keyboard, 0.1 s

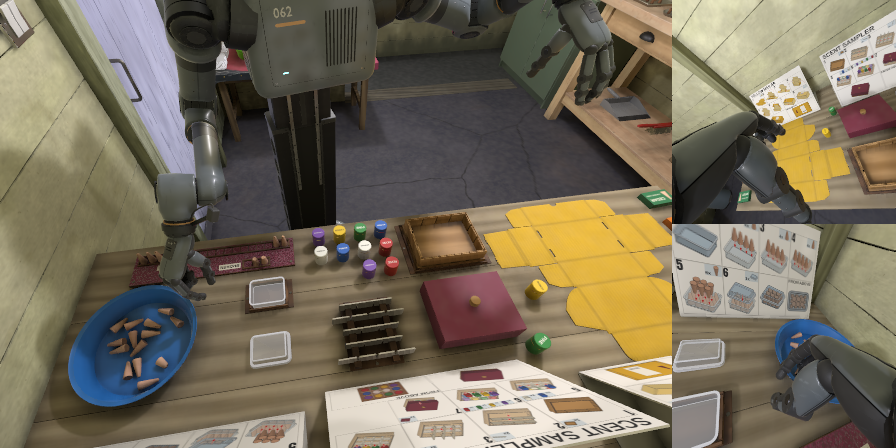R -299 645 334, 31 95 -8, -48 9 -87, 9, tips 17 29 123, 25 64 125, 6 44 75, -13 40 67. L 442 325 615, 1 100 -1, -50 1 86, 96, tips 17 13 122, 29 -106 123, 6 -107 125, -18 -107 121. Base. Camera 1551, 0 78 62, 100 1 0

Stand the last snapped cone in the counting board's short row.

R> a16 f1 s24 i1 e3 j3 x1
